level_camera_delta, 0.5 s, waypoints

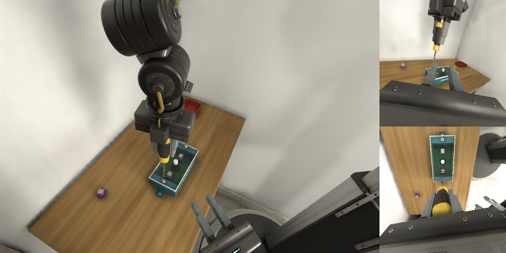R -23 384 278, -1 100 0, 97 1 -23, 29. L 72 432 169, -49 0 87, 87 0 49, 28. Camera 1326, 7 73 68, 100 -10 0

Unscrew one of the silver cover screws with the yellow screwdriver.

R501508500500526500471 L500500500
